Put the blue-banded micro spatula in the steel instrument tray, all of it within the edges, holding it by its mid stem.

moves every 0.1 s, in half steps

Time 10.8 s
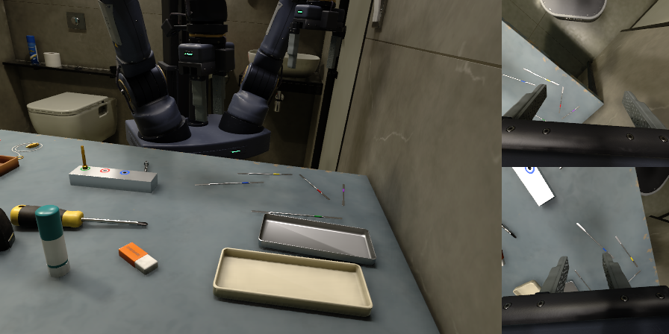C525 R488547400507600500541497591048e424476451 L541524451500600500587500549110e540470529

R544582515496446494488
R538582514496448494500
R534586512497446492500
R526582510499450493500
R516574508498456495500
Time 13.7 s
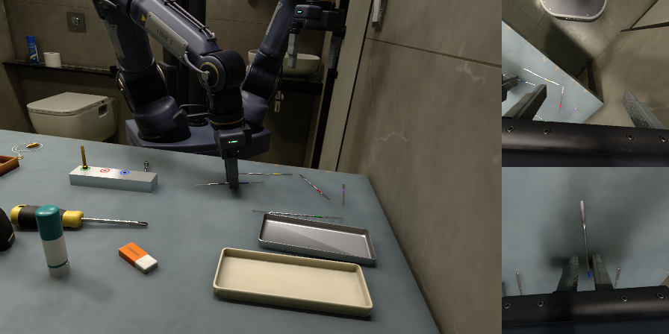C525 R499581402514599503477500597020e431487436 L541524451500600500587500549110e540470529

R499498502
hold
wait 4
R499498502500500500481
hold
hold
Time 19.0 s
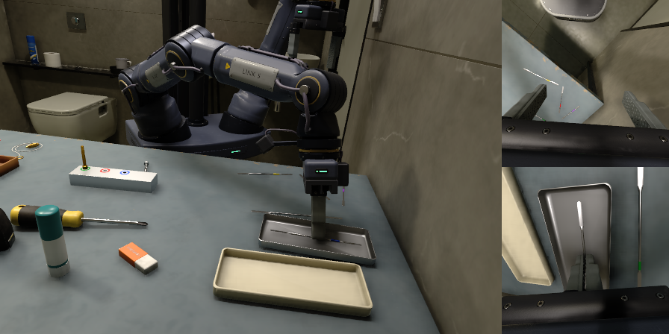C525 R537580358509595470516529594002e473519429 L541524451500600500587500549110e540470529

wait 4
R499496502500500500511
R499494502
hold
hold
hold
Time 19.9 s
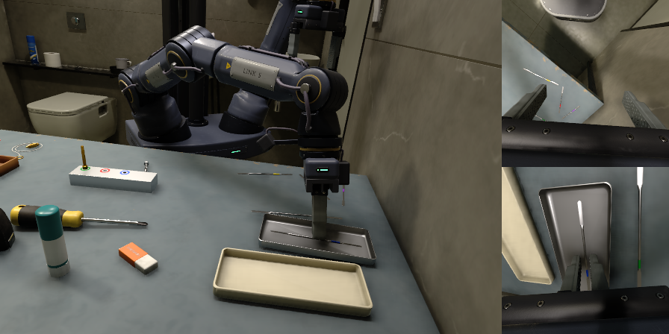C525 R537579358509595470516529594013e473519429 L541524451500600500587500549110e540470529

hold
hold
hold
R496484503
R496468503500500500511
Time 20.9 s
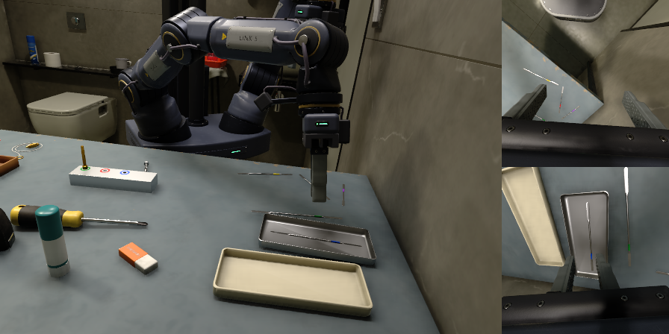C525 R533562362509595469516529594037e470509432 L541524451500600500587500549110e540470529

R478460527
R488482516
R494492508
hold
hold
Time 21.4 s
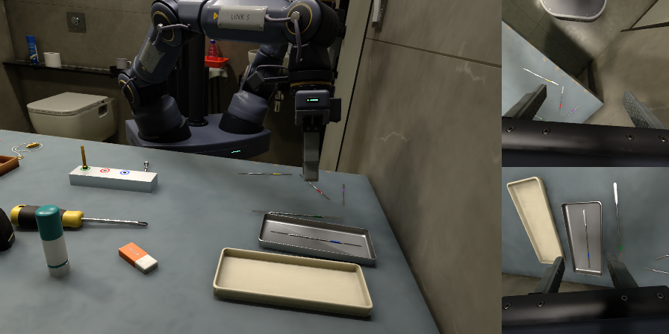C525 R531556365509595469516529594060e465502434 L541524451500600500587500549110e540470529

hold
hold
hold
hold
hold
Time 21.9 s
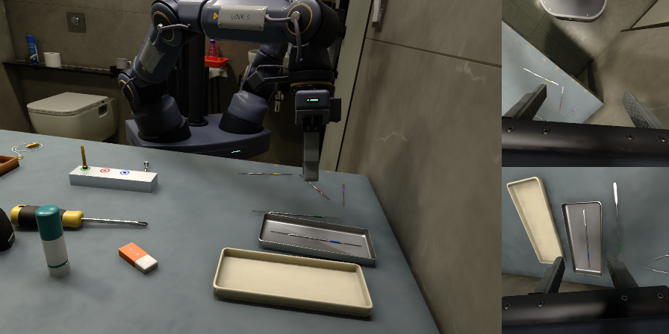C525 R531556365509595470516529594060e465502434 L541524451500600500587500549110e540470529

hold
hold
hold
hold
hold
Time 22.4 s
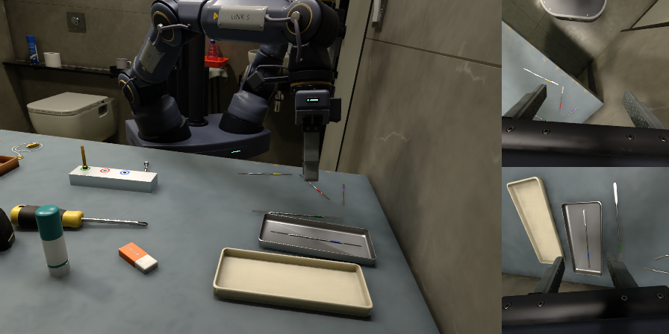C525 R531556365509595470516529594060e465502434 L541524451500600500587500549110e540470529

done
